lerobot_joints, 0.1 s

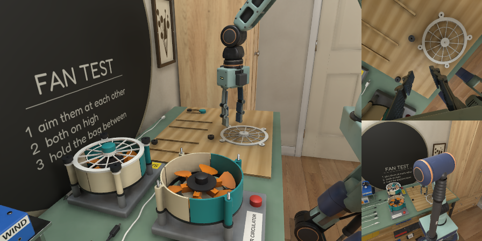R joints -4 21 -14 118 8 42 26, 443 -58 134, 0 1 -100, -65 -76 0, 51. Torso joints 355. Base. Camera 321 748 442, 35 -87 -36, -94 -35 -6
{"j1.pos": -3.8, "j2.pos": 21.3, "j3.pos": -14.0, "j4.pos": 117.8, "j5.pos": 8.1, "j6.pos": 41.8, "j7.pos": 25.7, "grip.pos": 37, "t1.pos": 354.5, "forward.pos": 0.0, "left.pos": 0.0, "turn_left.pos": 0.0}

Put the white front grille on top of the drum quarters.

{"j1.pos": 2.8, "j2.pos": 23.1, "j3.pos": -14.6, "j4.pos": 118.3, "j5.pos": 8.8, "j6.pos": 39.7, "j7.pos": 17.5, "grip.pos": 37, "t1.pos": 354.5, "forward.pos": 0.0, "left.pos": 0.0, "turn_left.pos": 0.0}
